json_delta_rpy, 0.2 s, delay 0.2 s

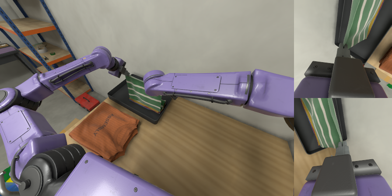R 531 128 1088, 73 13 -67, 68 -13 72, 2. L 572 351 1083, 63 -11 -77, -75 14 -64, 2. Base. Head 22 48. Camera 123 30 1446, 62 25 -74, 37 -93 0

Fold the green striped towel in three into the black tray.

{"right": {"position": {"x": 14.9, "y": -2.4, "z": -10.9}, "rotation": {"roll": -0.1, "pitch": -0.5, "yaw": 0.0}, "grip": 0.00}, "left": {"position": {"x": 15.3, "y": -3.0, "z": -11.0}, "grip": 0.00}}
